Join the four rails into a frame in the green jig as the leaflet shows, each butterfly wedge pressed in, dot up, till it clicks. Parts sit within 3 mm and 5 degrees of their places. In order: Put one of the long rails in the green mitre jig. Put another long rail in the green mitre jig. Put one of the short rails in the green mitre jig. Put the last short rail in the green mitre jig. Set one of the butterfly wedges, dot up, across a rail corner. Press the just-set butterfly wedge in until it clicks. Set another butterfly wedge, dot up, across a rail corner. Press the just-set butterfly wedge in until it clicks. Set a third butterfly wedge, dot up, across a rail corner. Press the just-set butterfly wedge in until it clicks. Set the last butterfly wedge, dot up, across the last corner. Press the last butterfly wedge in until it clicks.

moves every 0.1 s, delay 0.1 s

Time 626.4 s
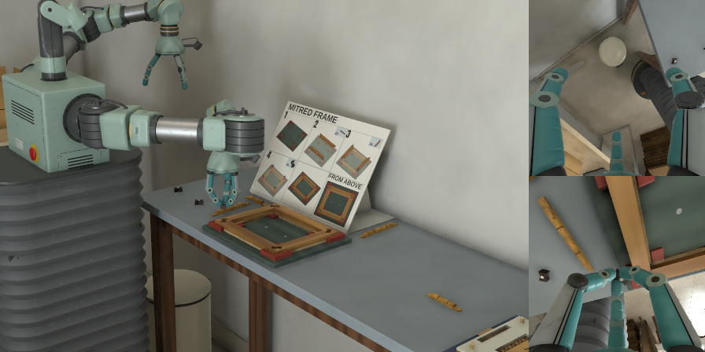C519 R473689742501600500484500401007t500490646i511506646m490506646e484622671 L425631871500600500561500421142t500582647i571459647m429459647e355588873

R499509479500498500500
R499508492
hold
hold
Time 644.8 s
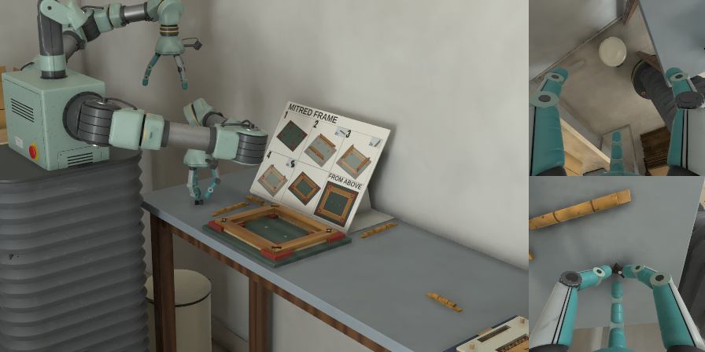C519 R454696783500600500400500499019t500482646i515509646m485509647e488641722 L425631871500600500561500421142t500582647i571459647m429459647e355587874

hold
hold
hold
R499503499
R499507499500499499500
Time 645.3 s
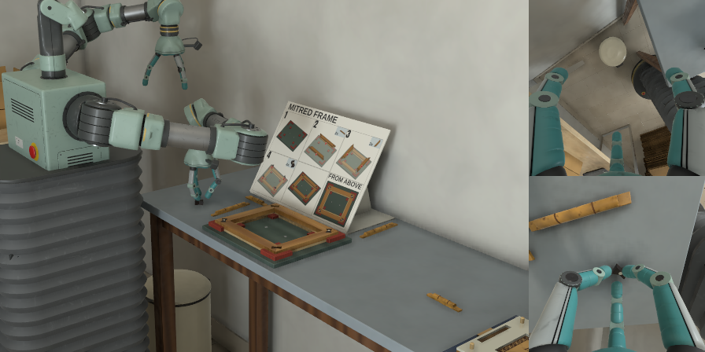C519 R454696783500600500400500499019t500482646i515509646m485509647e488640721 L425631871500600500561500421142t500582647i571459647m429459647e355587874

R499510498
R500509499
R500506499
hold
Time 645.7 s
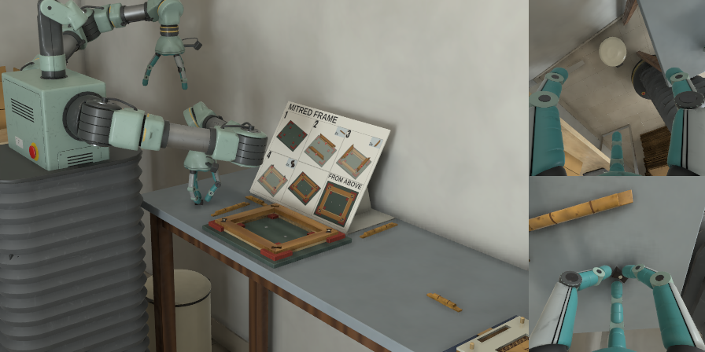C519 R454699783500600500400500499019t500482646i515509646m485509647e488642721 L425631871500600500561500421142t500582647i571459647m429459647e355587874

hold
Rt500504500i497498500m504498500
Rt500505500i496498500
Ri496498500m504497500
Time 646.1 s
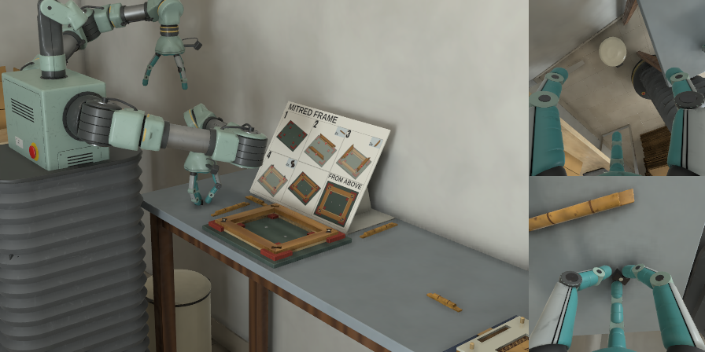C519 R454700783501600500400501499016t500484646i514508647m486508647e488643721 L425631871500600500561500421142t500582647i571459647m429459647e355587874

Rt500505500i496498500m505497500
Rt500505500i496498500m505497500
Rt500505500i499500500m501500500
Rt500502498i496498497m505498497
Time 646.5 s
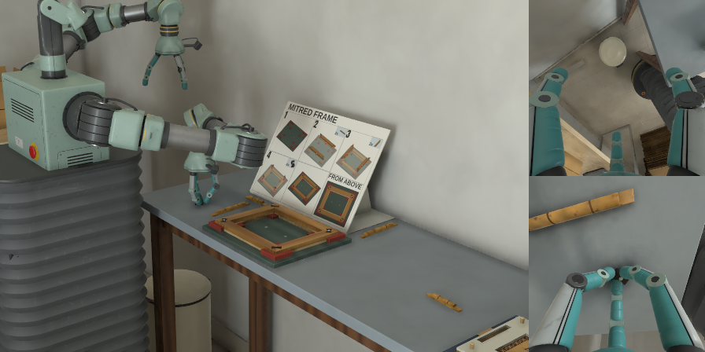C519 R454700783501600500400501499009t500488647i512507647m489506648e488643721 L425631871500600500561500421142t500582647i571459647m429459647e355587874

Rt500504496i492495495m508495494
Rt500504497
Ri493496497m507496496
Ri493497497
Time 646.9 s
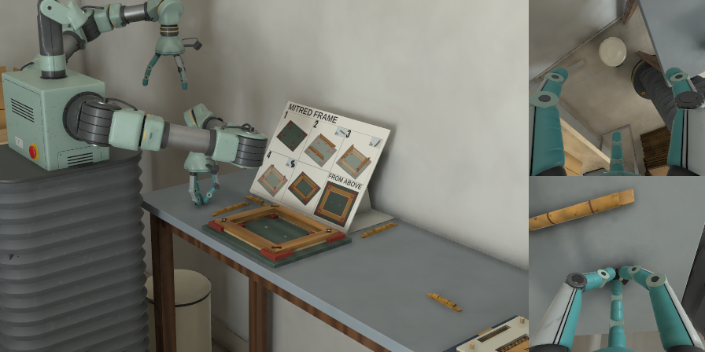C519 R454700783501600500400501499007t500489646i511506646m490505646e488643721 L425631871500600500561500421142t500582647i571459647m429459647e355587874

Rm507497497
hold
hold
R499487499
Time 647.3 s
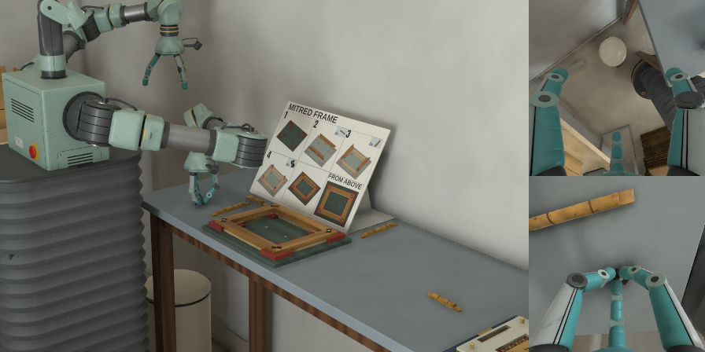C519 R454700783501600500400501499007t500489646i511506646m490505647e488643721 L425631871500600500561500421142t500582647i571459647m429459647e355587874

R501475495
R511467480
R522468462500501500500
R533477442500502501500
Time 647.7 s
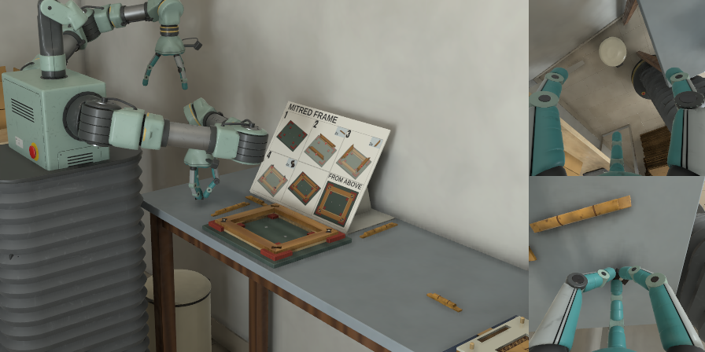C519 R455694781501600500400501499007t500489646i511506646m490505647e489639720 L425632871500600500561500421142t500582647i571459647m429459647e355587874

R540486431500503501500
R543494424500503500500
R544497423500503500500
R544499422500503500500
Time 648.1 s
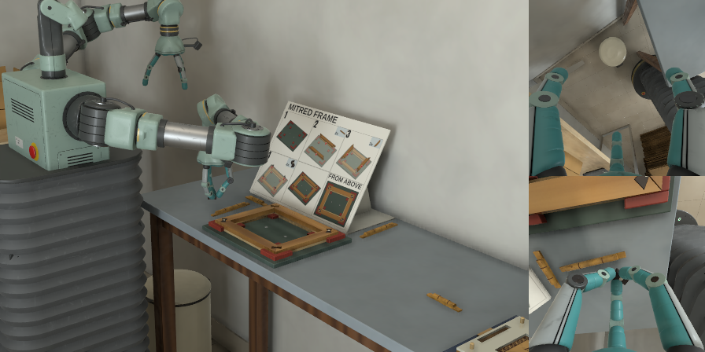C519 R467689761500600500400500501007t500489646i511506646m490505647e490633695 L425631871500600500561500421142t500582647i571459647m429459647e355587874

R544499423500504500500
R544499423500504500500
R544499423499504500500
R544499423499504499500
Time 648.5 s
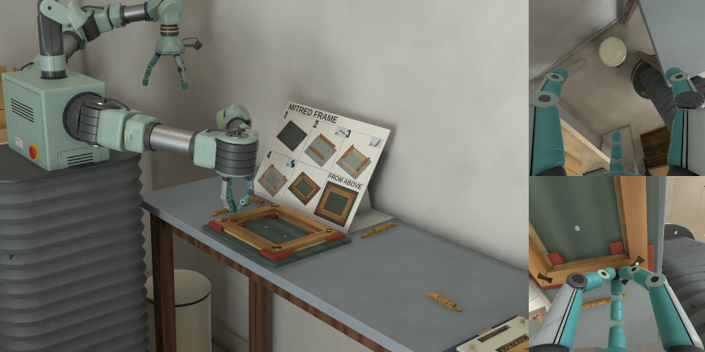C519 R484689733500600501400500506007t500489646i511506646m490505647e478628659 L425631871500600500561500421142t500582647i571459647m429459647e355587874

R544499423499504499500
R544499423500504499500
R543499424
R539500431500502500500
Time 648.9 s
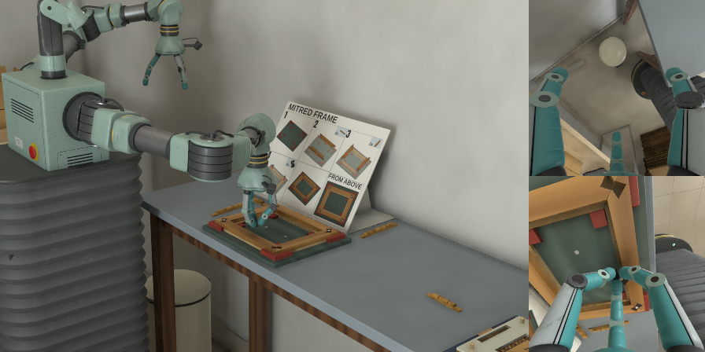C519 R499689708500600501401500510007t500489646i511506646m490505647e466625643 L425631871500600500561500421142t500582647i571459647m429459647e356587874

R532501442
R521505462
R511508479
R503507492499500499500
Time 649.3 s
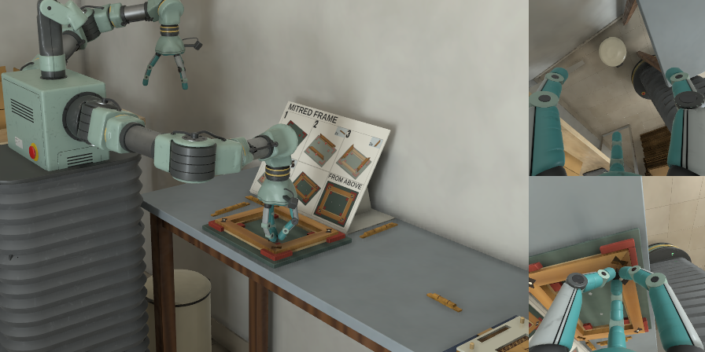C519 R508690691499600501401499511007t500489646i511506646m490505647e461624639 L425631871500600500561500421142t500582647i571459647m429459647e356587874

hold
hold
hold
hold
